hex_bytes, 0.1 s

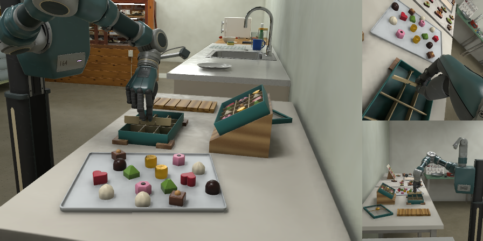R -87 281 972, 1 100 0, -19 1 -98, 0, tips 14 37 125, 23 50 126, 6 53 125, -10 40 62, -22 40 57. Base. Camera 352, 1 29 96, 100 -3 0

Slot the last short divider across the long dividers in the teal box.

7FC80480980C7E5880FFF800800800800800800800800800800800800800800800800800800
